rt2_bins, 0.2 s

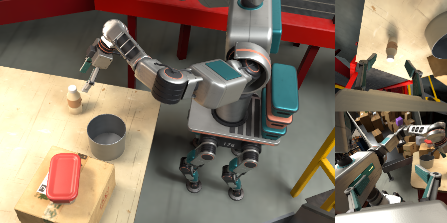R 389 -55 1213, -40 88 -25, 92 39 -11, 144. L 683 328 990, 46 17 -87, -35 94 0, 96. Camera 270 1366 2142, 4 -63 -77, -98 -16 8

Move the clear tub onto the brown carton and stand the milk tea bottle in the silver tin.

0 128 128 128 128 128 128 0 137 132 112 128 128 126 94
